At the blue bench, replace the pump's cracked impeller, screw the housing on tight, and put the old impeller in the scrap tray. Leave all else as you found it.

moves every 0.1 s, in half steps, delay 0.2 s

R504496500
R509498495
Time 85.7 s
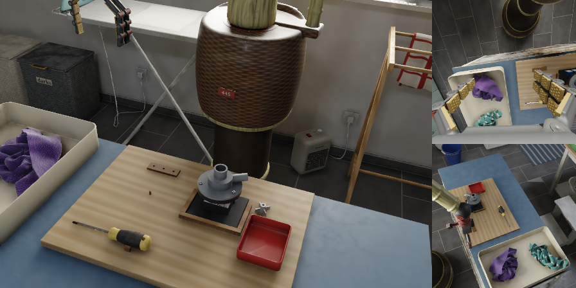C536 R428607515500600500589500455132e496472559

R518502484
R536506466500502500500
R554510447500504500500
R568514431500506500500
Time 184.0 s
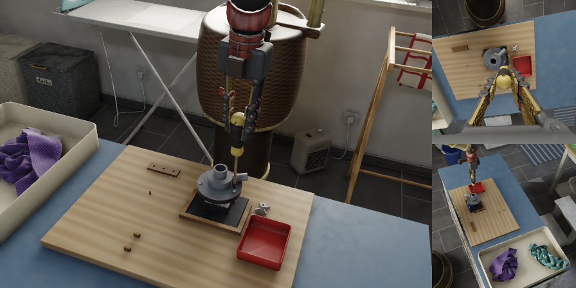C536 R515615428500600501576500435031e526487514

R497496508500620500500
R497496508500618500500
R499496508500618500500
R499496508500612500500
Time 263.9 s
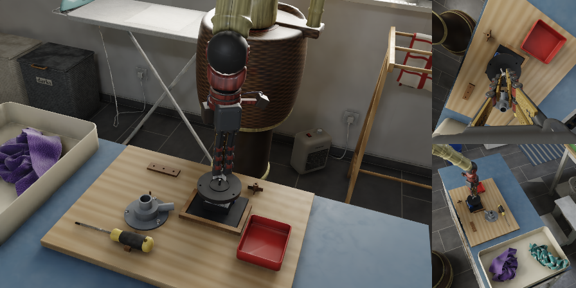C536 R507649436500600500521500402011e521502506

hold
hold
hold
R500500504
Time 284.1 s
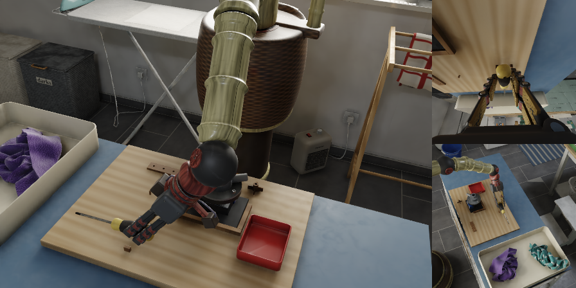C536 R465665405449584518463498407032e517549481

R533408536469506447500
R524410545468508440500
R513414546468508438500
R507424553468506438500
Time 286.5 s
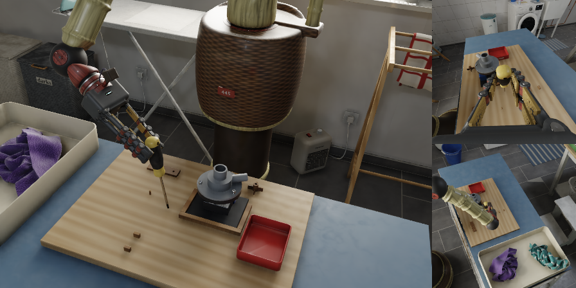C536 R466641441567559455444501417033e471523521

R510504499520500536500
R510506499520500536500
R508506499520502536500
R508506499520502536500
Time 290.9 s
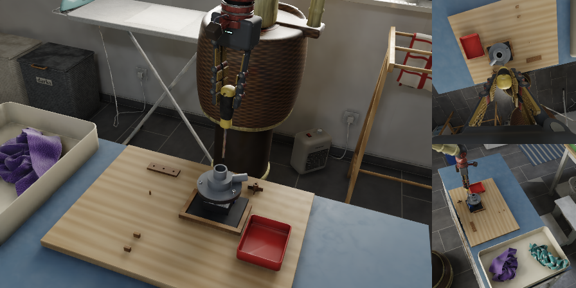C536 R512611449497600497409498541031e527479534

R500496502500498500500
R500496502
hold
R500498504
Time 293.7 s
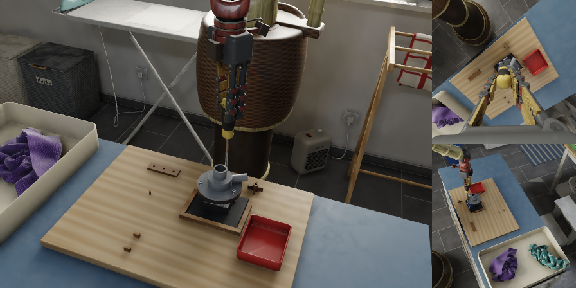C536 R510617447504600499537497407031e524483529

R499502510500618500500
R501502506502616500500
R501502510500616500500
R501502508500616500500
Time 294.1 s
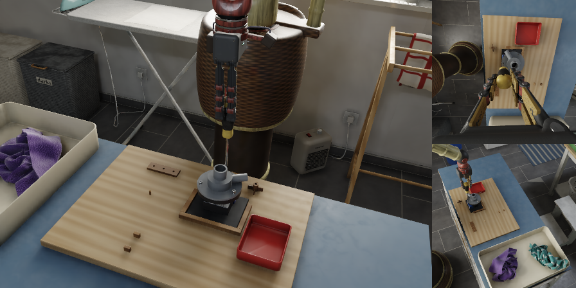C536 R510617448502600496452498412031e525482530

R503502508500616500500
R503502506500614500500
R502502504500580500500
R500502504500534500500
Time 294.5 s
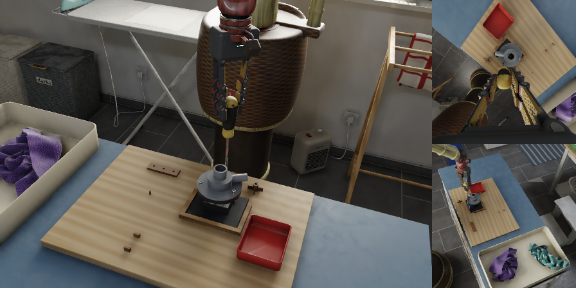C536 R511617449499600496402498479031e526481531

R498502504500508500500
hold
hold
R498494504
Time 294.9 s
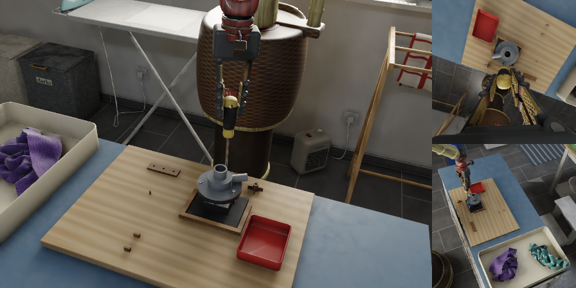C536 R511617449498600497400498494031e526481531

R498484504
R500482502500466502500
R498488504500420502500
R496494504500394500500
R496494502500388500500
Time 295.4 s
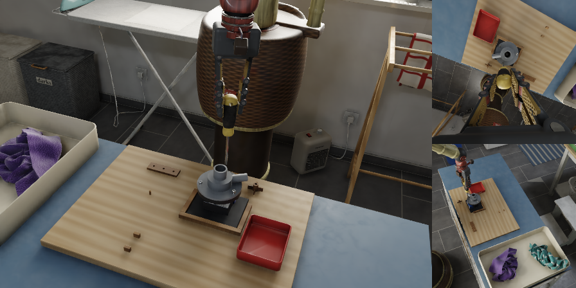C536 R511615448498600496403497476031e526480532

R496496500500386500500
R496496500500386500500
R496496500500386500500
R498496500500384500500
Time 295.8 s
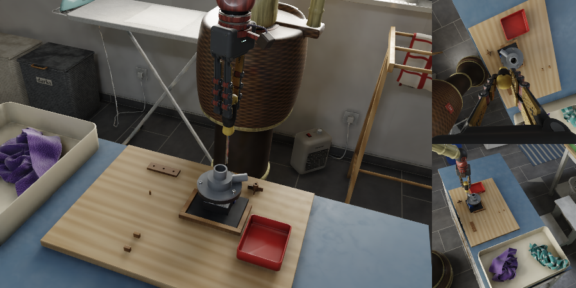C536 R510615448501600496453497412031e525480531

R498496500500382500500
R500496500500380500500
R500498500500380500500
R502498498500380500500
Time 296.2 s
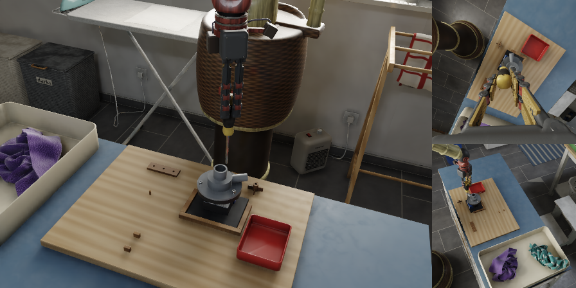C536 R510615447504600499538498408031e524481529

R502496500500380500500
R502494500500380500500
R504496502500380500500
R504496502500380500500
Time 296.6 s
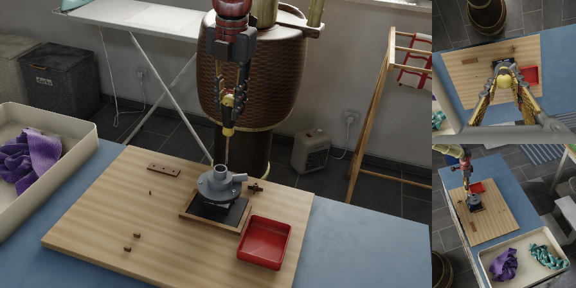C536 R511615446503600503599498483031e524482527

R504496502500380500500
R504496504500382500500
R503496506500382500500
R503496506500380500500
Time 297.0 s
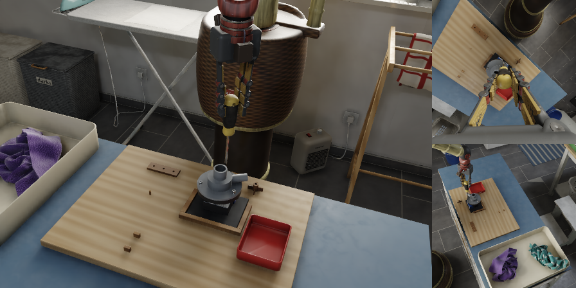C536 R512615446500600504581498558031e526483527

R501496508500380500500
R501496510500380500500
R499496508500402500500
R500496504500450500500
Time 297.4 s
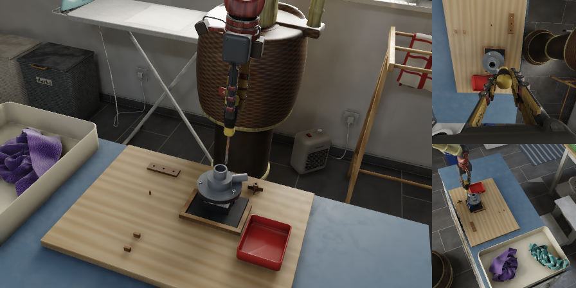C536 R512615447496600503505497600031e527481528

hold
hold
Re497516506
Re497516506
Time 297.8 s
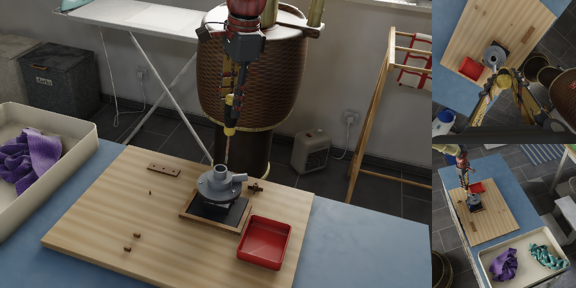C536 R513615447495600502472497596031e527481529

hold
R497496506498498500500
hold
hold
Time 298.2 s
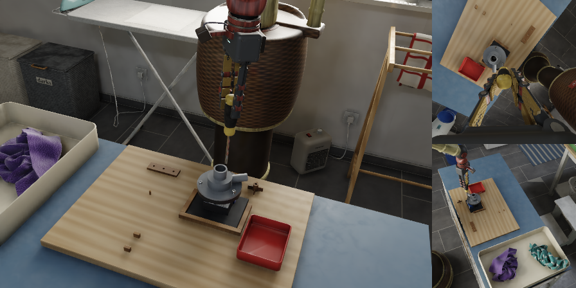C536 R513615448496600501472497596031e527482530

R502498504
R502502502
R502508502
R500512502500508500500
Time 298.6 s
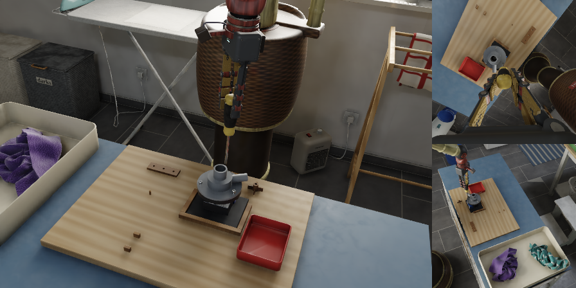C536 R513616448496600501472498596031e528482530

R500508500500550500500
R498504498500596500500
R496504496500616500500
R494504497498620500500
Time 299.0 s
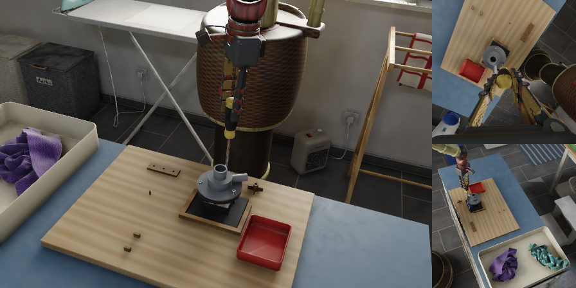C536 R513617447496600502497497600031e527484527

R492504499498620500500
R490504501498620500500
R492504503498622502500
R491504505498622502500
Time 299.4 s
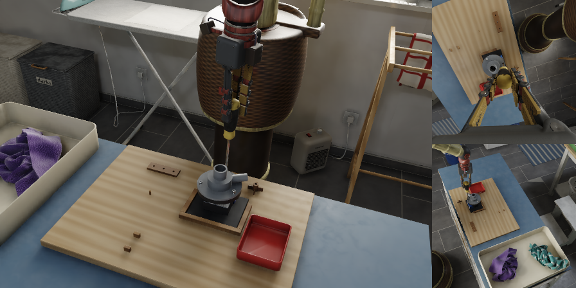C536 R512617446501600505582497557031e525485525

R491504507498620502500
R491504505500620502500
R491504507500622502500
R493504509500622502500
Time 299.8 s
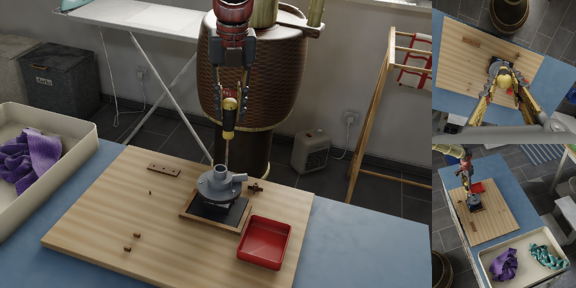C536 R510617446504600503596497471031e524484526

R495504512500620502500
R497504514500620502500
R499504514500620502500
R501502510502620502500
